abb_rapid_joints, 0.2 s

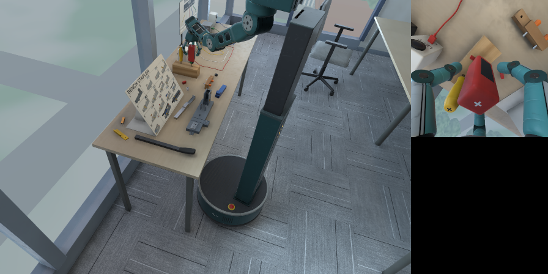R joints 26 46 52 -27 -65 -138, 595 -308 181, 2 -4 -100, -44 90 -4, 69, tips 0 -42 153, 37 21 152, -37 21 152. Torso joints 763. Base. Camera -261 1054 1024, 31 -62 -72, -86 -51 7
MoveAbsJ [26.1,46.1,52.2,-27.3,-65.2,-137.9], vmax, fine, tool0;
g_MoveTo 68.6;
Set_thumb [0.0,-42.5,152.8];
Set_index [37.1,21.4,152.0];
Set_middle [-36.7,21.2,152.4];
Set_torso [762.8];
Set_base [0.0,0.0,0.0];

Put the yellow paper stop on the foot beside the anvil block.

MoveAbsJ [26.0,46.5,58.5,-26.2,-71.1,-141.2], vmax, fine, tool0;
g_MoveTo 67.8;
Set_thumb [0.0,-41.0,152.8];
Set_index [36.9,21.4,152.1];
Set_middle [-35.7,20.6,152.5];
